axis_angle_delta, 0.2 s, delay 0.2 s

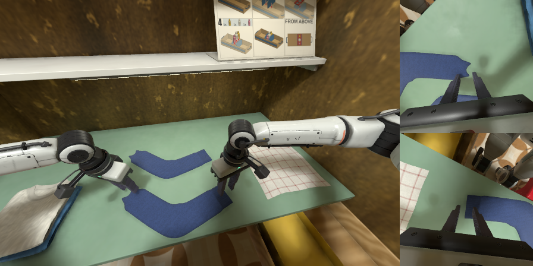R 394 -148 142, -1 3 -100, -34 94 3, 38. L 454 207 143, 15 -10 -98, 39 92 -3, 38. Base. Camera 155 -13 613, 77 -12 -62, -15 -99 0

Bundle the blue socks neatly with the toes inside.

right position: -0.5 -0.1 -0.5; rotation: 0.28 -0.50 0.82 0.2
left position: -0.5 0.2 -0.4; rotation: 0.19 0.53 0.83 0.2
base: 0.0 0.0 0.0
